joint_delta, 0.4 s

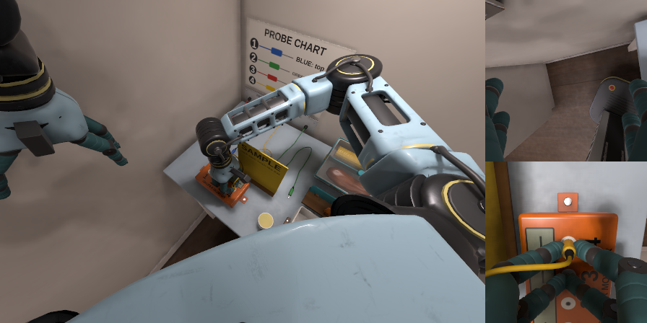R joints 88 27 -104 117 -93 82 148, 324 -54 53, -11 -7 -99, -54 84 0, 5, tips 18 -8 130, 19 13 131, -19 4 130, -19 -6 130. L joints 146 39 -109 123 -55 107 0, 325 191 335, 7 42 -90, 30 -87 -39, 112, tips 19 66 131, 19 -66 131, -19 -66 131, -19 66 131. Torso joints 729. Base. Head -20 60. Camera 116 -23 553, 47 -17 -86, -34 -94 0

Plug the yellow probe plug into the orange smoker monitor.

R494500494495490494497495t500522488i500465478m500471479r500529480 L499499499498499500498500 B500500500
